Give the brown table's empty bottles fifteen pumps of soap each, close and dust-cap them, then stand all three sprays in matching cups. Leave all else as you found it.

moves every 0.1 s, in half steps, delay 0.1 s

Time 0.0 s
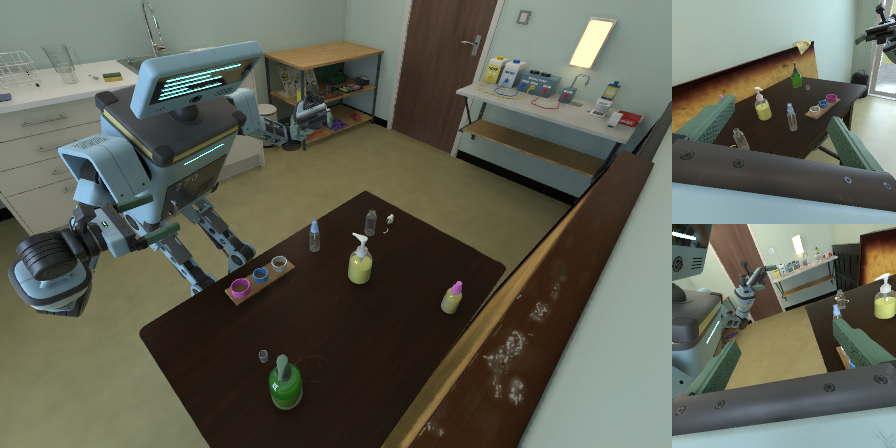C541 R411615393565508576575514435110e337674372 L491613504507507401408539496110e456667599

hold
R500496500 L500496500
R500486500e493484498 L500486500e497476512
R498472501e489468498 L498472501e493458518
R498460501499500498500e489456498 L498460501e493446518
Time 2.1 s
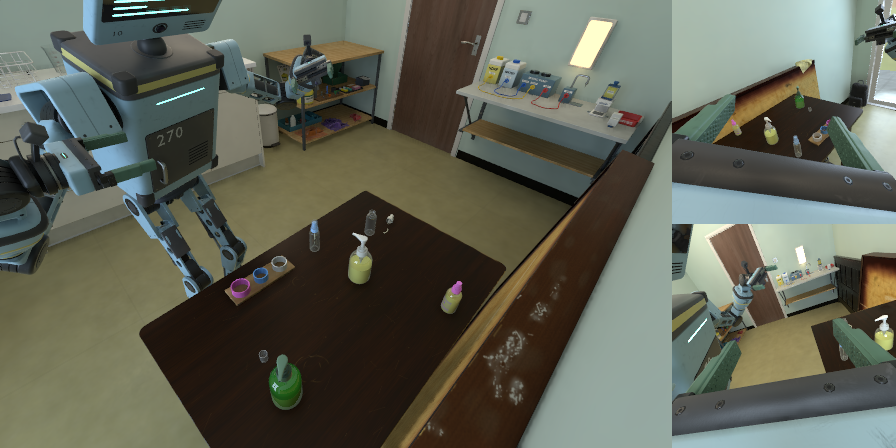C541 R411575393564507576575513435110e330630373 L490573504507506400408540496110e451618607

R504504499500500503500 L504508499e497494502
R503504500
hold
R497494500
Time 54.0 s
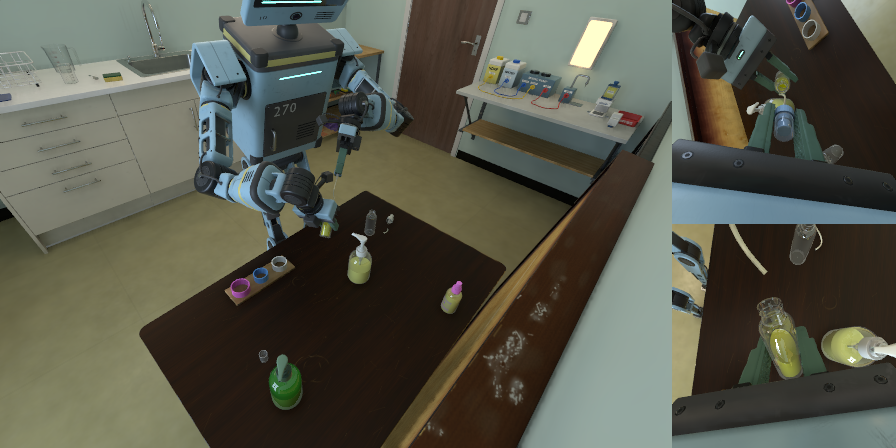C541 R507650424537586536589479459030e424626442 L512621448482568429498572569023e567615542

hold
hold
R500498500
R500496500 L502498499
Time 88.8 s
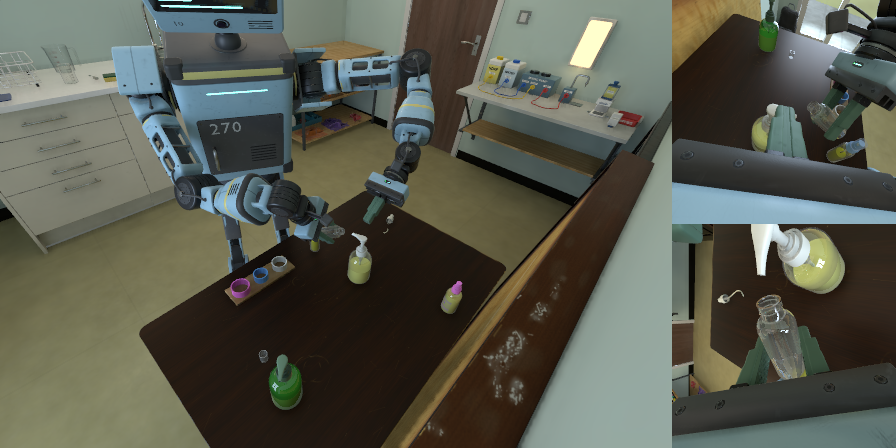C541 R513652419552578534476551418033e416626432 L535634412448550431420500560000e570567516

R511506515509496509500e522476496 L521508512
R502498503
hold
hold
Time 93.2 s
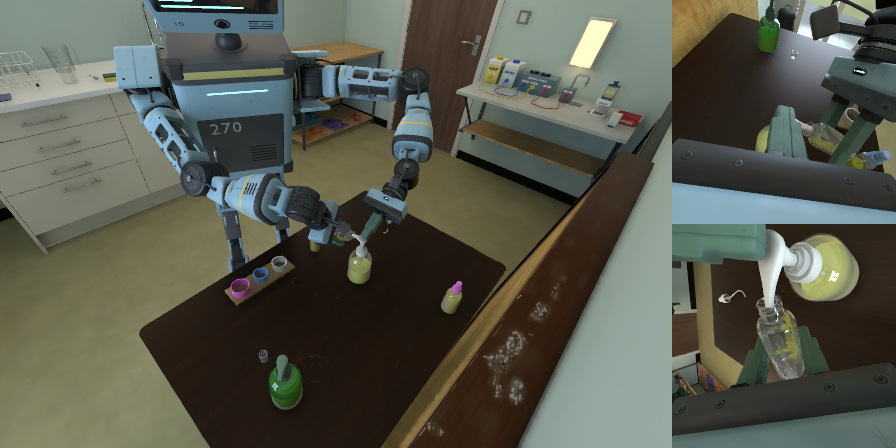C541 R517653418548579538476554419033e422617430 L531640402447549431421501561000e569576507

hold
hold
hold
hold
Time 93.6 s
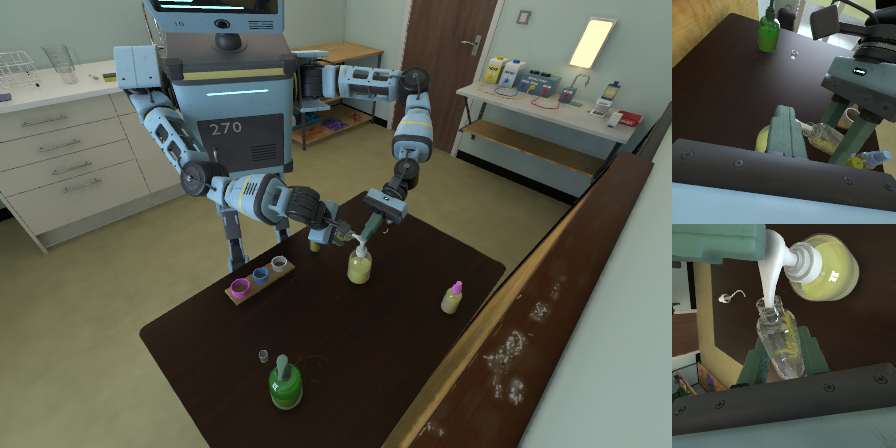C541 R517653418548579538476554419033e422617430 L531640402447549431421501561000e569576507

R499506498 L500524503
R499512498 L500536503
R502514499 L501542502
R503510498 L502542503504500499500
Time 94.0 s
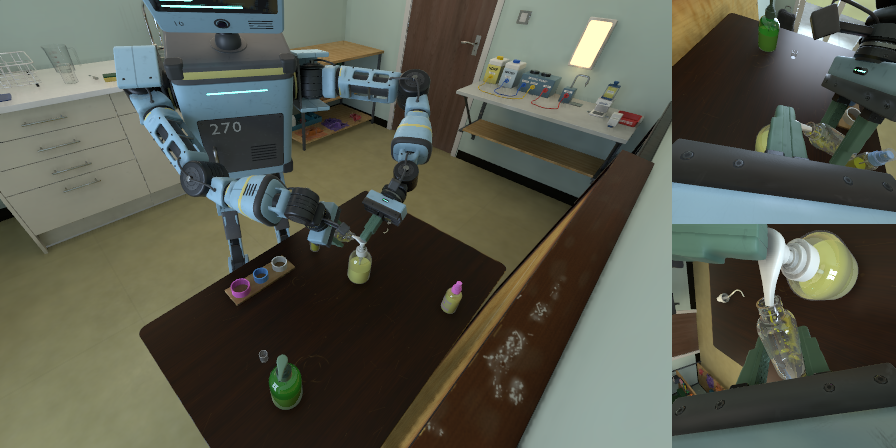C541 R517655418549579538476554419033e422617431 L530642402447548430421501561000e569578507

R503500498 L504524505
R503490498 L504504505
R503482498 L504490505
R500484497 L501486502
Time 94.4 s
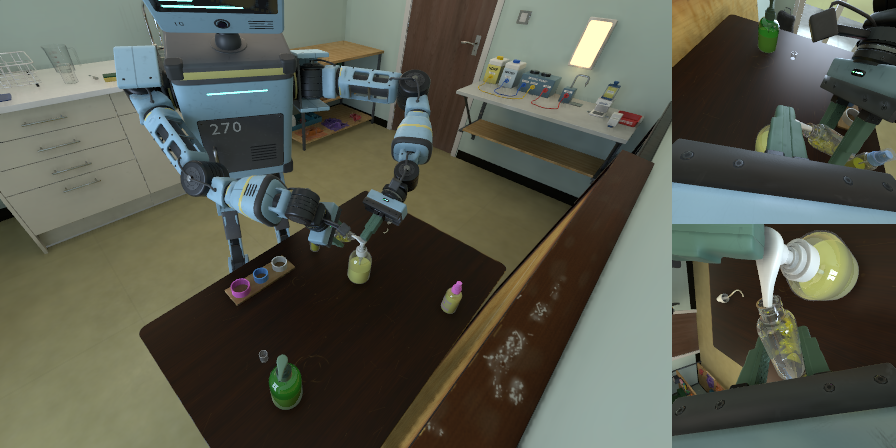C541 R517654418548579538476554419033e422617430 L531640402447548431421500561000e569576507

R499494498 L500500500
R500504500 L500518500
R500512500 L498530501
R501516502 L500536503
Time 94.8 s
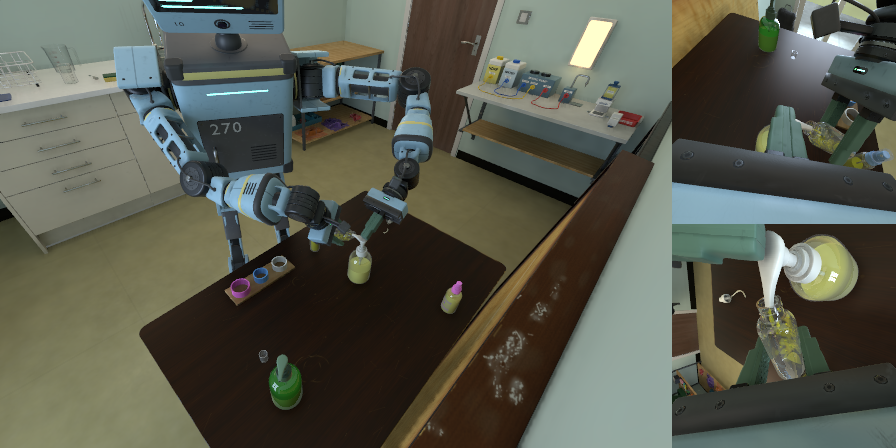C541 R517654418549579538476553419033e422617430 L530640402447549431421500561000e569577507

R502514499 L502544503
R502510499 L502542503
R503500498 L502524503
R502490496 L502504503
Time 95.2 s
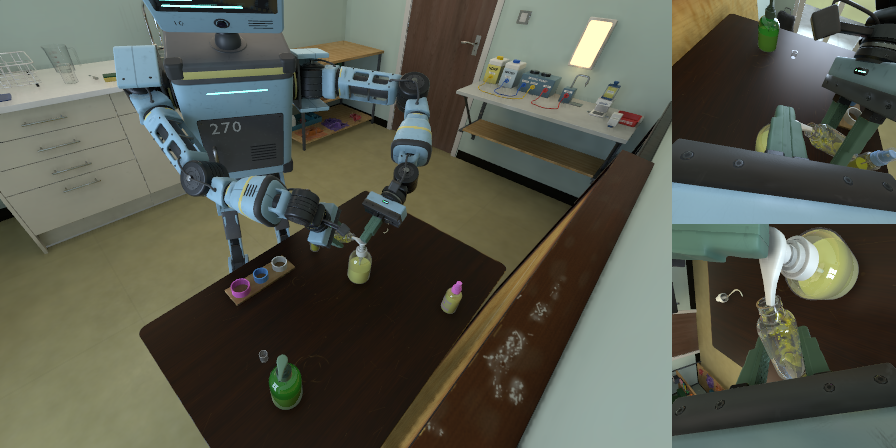C541 R517656418548579538476554419033e422618431 L530642402446548430421501561000e569579507

R502482496 L502490503
R500484497 L501486502
R502494499 L498500501
R500506500 L498518501
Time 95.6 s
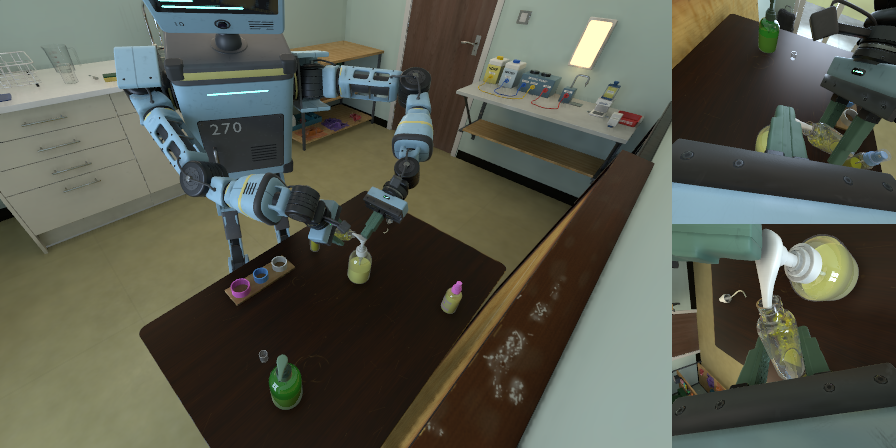C541 R517653418548579538476553419033e422617430 L531639402447549431421500561000e569576507

R500512500 L501530502
R500516500 L501538502e497516490
R502514499 L501542502e497516490
R502510499 L502542503e497516490
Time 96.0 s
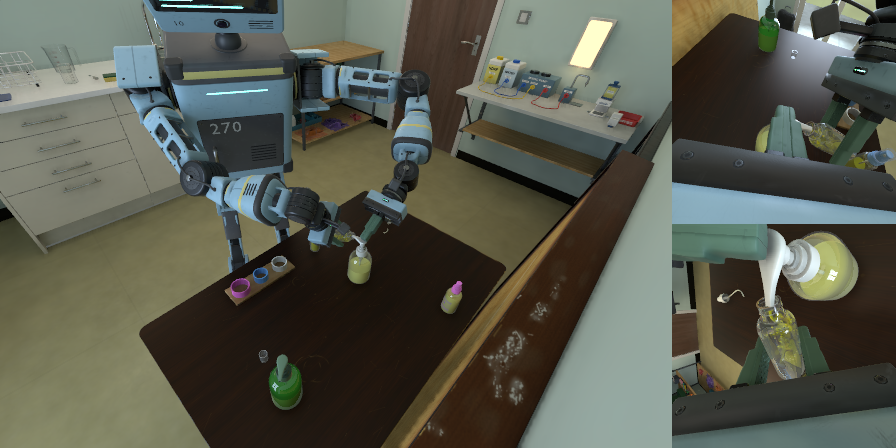C541 R517655418549579538476553419033e422617431 L530642402446548430421501561000e569578507

R502500499 L502526503
R503490498 L504504505
R502486496 L502490503
R502486496 L501486502
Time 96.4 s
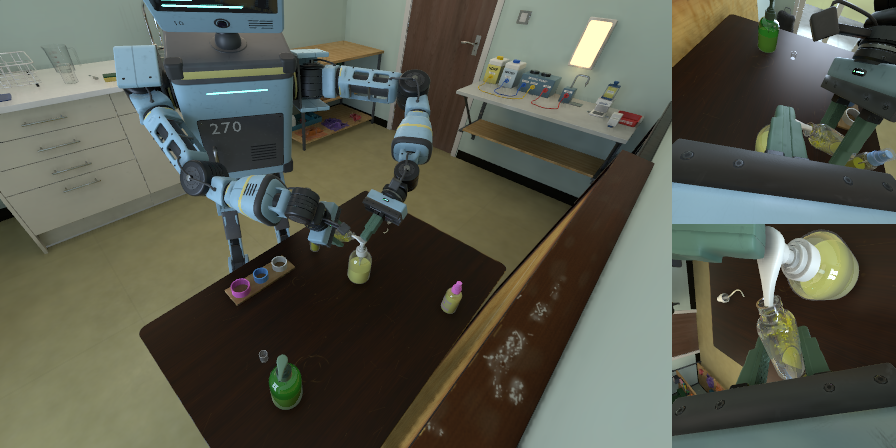C541 R517654418548579538476554419033e422617430 L531640402447548431421500561000e569576507

R502494499 L498500501
R500504500 L498518501
R500512500 L500530500
R500516500 L501536502
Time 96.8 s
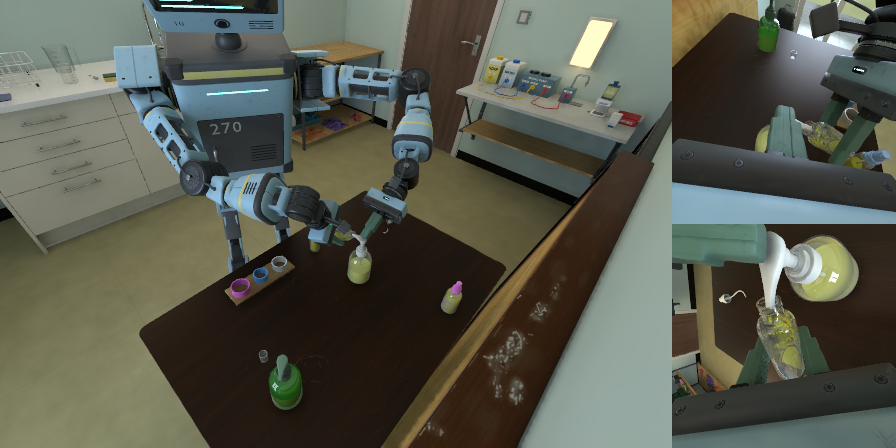C541 R517654418549579538476553419033e422617430 L530640402447549431421500561000e569577507

R500514500 L501542502
R502510499 L502544503
R503500498 L502524503
R503490498 L504504505
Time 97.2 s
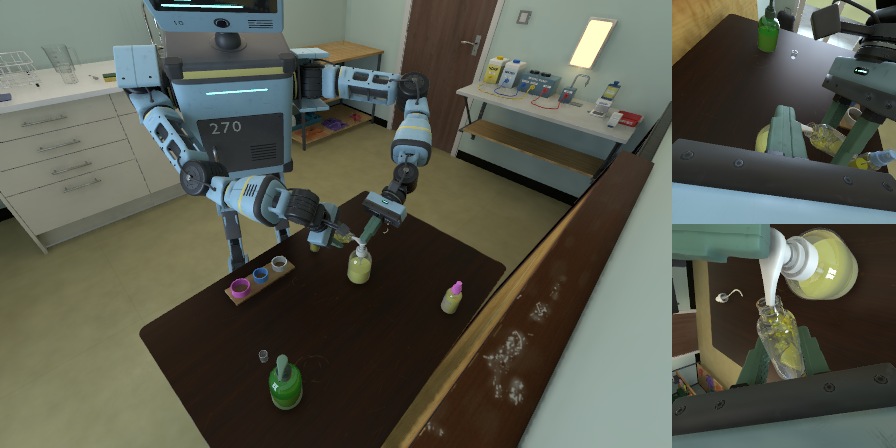C541 R517655418548579538476554419033e422617431 L530642402446548430421501561000e569579507

R502484496 L504490505
R500486497 L502486503
R502496499 L498500501
R500506500 L500520500
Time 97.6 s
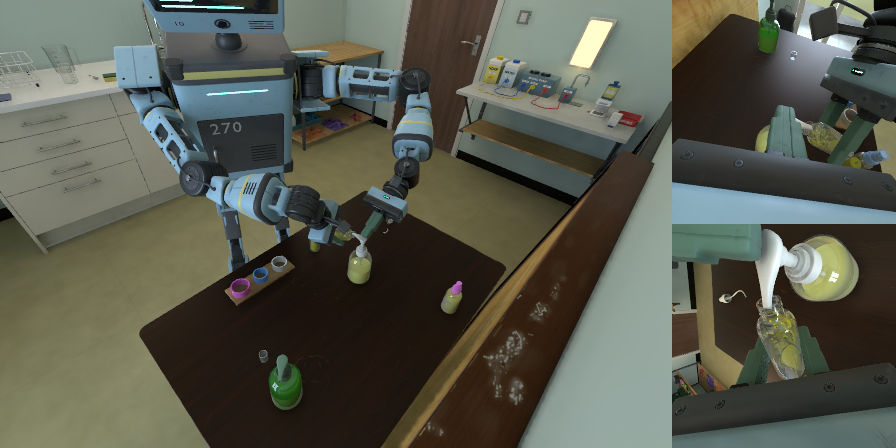C541 R517653418548579538476553419033e422616430 L531639402447549431421500561000e569576508

R500512500 L500530500
R500516500 L501538502e497516490
R500514500 L501542502e497516490
R502510499 L502546503e499518491
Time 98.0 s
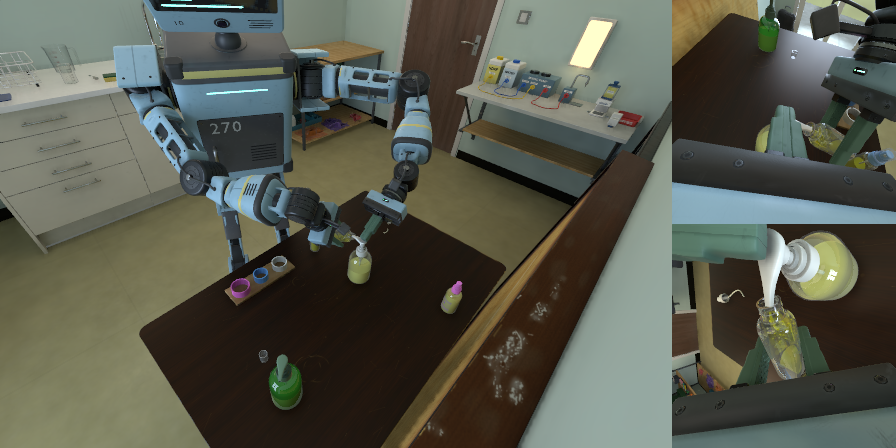C541 R517655418548579538476553419033e422617431 L530642402446548430421501561000e569578507

hold
L504538505
R505500496
hold
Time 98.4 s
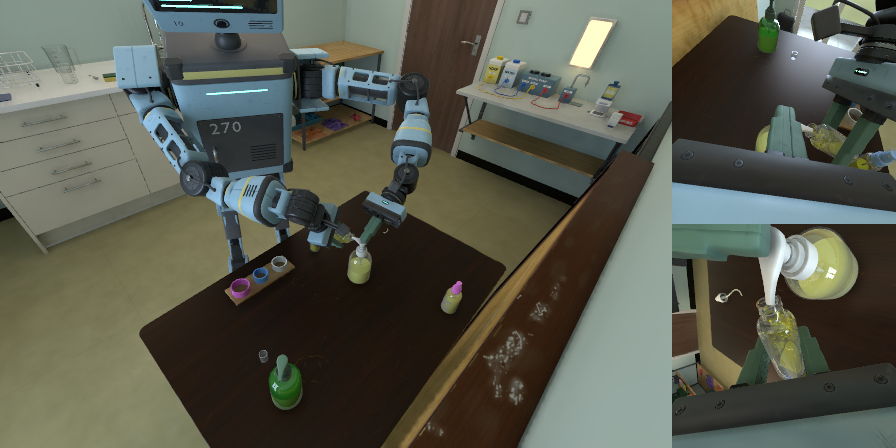C541 R517656418548579538476553419033e422617431 L530643401446547430421501561000e569580507

hold
hold
hold
hold
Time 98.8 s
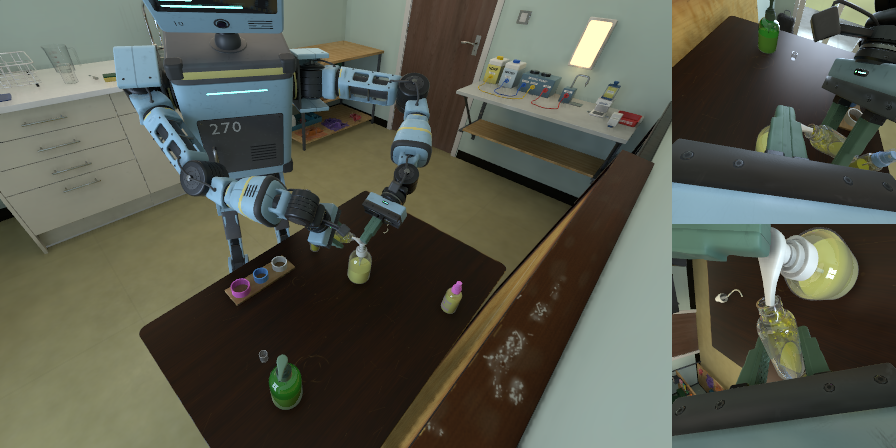C541 R517656418549579538476554419033e422617431 L530643401446547430421501561000e569580507

hold
hold
hold
hold
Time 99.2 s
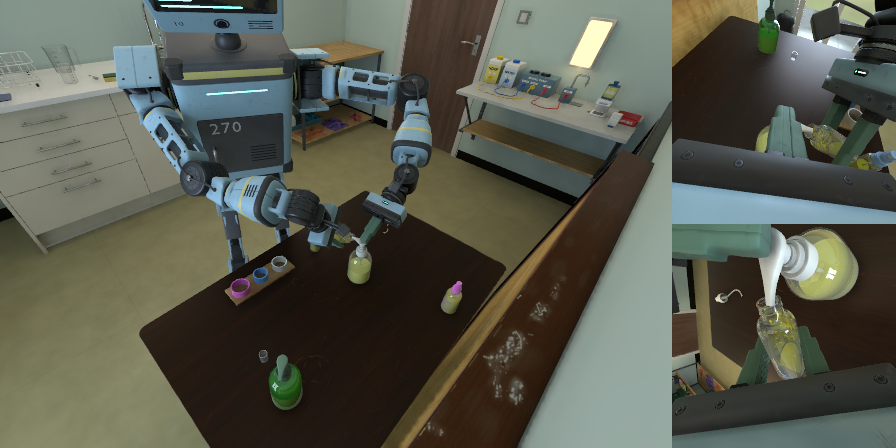C541 R517656418549579538476554419033e422617431 L530643401446546430421501561000e569580507

hold
hold
hold
hold
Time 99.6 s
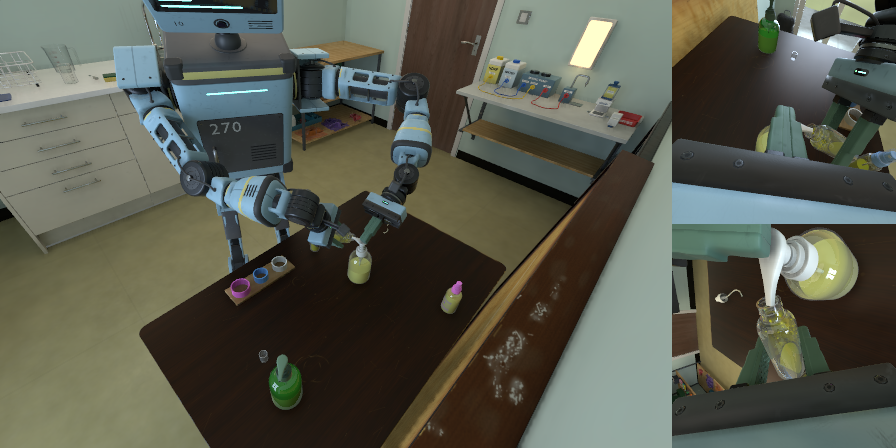C541 R517656418549579538476553419033e422617431 L530643401446547430421501561000e569580507

hold
hold
R502496496 L503520508
R503488498 L503502508
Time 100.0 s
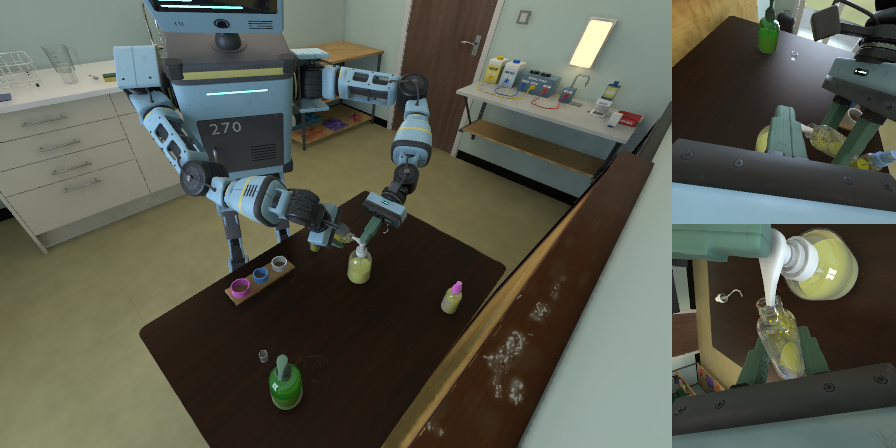C541 R517655418548579538476553419033e422617430 L530642402446547430421501561000e569579507

R502484499 L502490503
R502486499 L501486502
R499496498 L500500500
R500506500 L500520500
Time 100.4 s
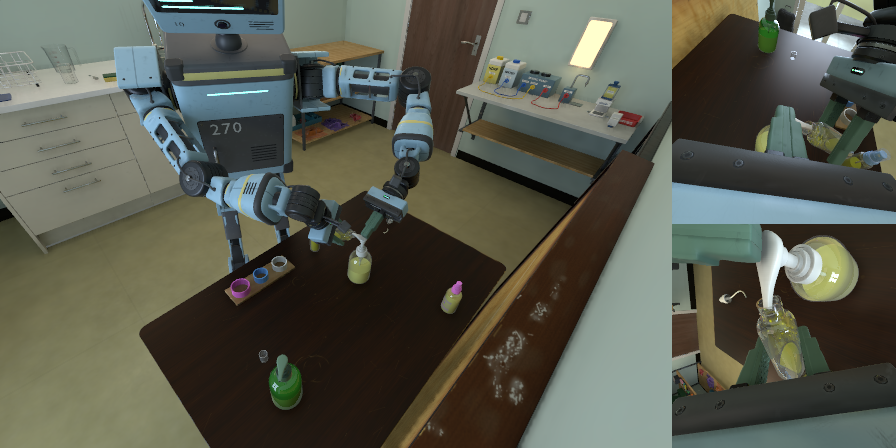C541 R517652418548579538476553419033e422617430 L531639402447549431421500561000e569575507

R500516500 L500530500
R501518502 L501538502
R500516500 L501544502
R502512499 L502542503
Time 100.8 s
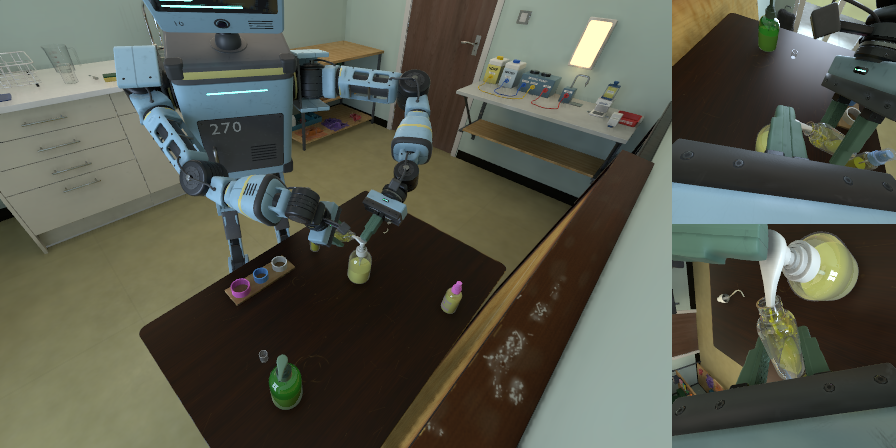C541 R517655418548579538476553419033e422617430 L530642402447548431421501561000e569579507

R503500498 L501524504
R503490498 L502506506
R500486497 L502490503
R500488497 L503484500
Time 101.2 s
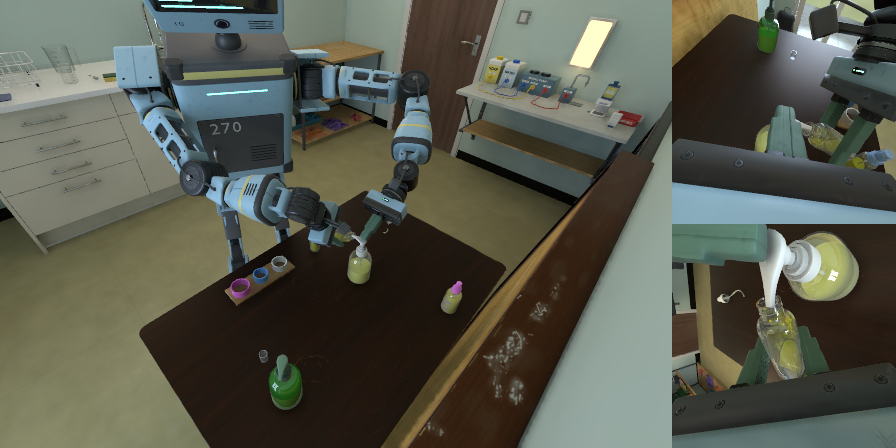C541 R517654418548579538476553419033e421617430 L531640402447549431421500561000e569577508

R502496499 L500500500
R501504502 L500520500
R498512501 L501532502e497512490
R500516500 L501538502
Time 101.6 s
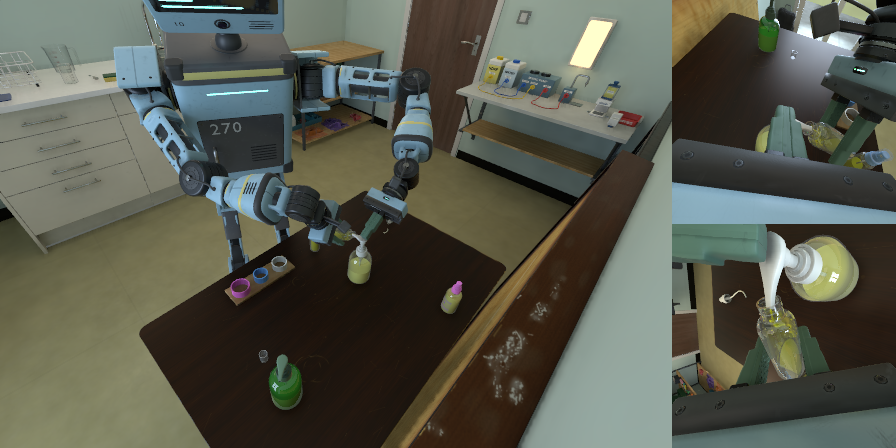C541 R517653418548579538476553419033e421617430 L531640402447549431421500561000e569577507

R502516499 L500542503
R502512499 L502542503
R502500499 L505524504
R502490496 L504506505506500498500
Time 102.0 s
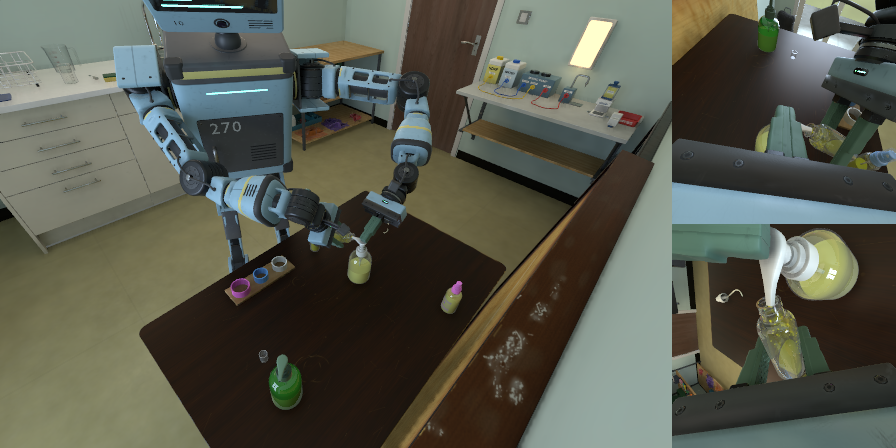C541 R517655418548579538476554419033e421617430 L530642402446548430421501561000e569578507

R502486496 L502490503
R502486499 L501484502
R502494499 L501500502
R500504500 L500520500
